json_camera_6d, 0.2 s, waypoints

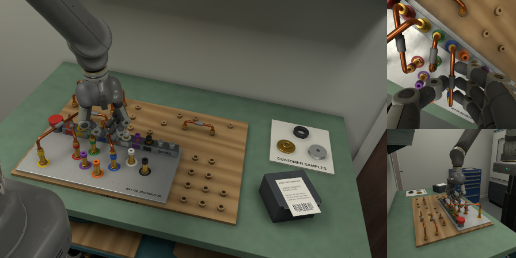R -240 2 953, -3 73 68, 92 -24 30, 8, tips 0 -16 176, 30 13 178, 0 16 178, -30 13 178. Base. Camera 758, 9 -75 -65
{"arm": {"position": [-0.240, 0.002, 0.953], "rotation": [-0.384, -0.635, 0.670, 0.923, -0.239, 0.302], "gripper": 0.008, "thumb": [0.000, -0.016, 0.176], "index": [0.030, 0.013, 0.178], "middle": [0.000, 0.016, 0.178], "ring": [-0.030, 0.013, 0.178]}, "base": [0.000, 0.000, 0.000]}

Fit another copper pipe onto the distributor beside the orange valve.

{"arm": {"position": [-0.240, 0.000, 0.952], "rotation": [-0.383, -0.636, 0.670, 0.923, -0.237, 0.302], "gripper": 0.000, "thumb": [0.000, -0.007, 0.172], "index": [0.030, 0.009, 0.177], "middle": [0.000, 0.010, 0.176], "ring": [-0.030, 0.010, 0.177]}, "base": [0.000, 0.000, 0.000]}
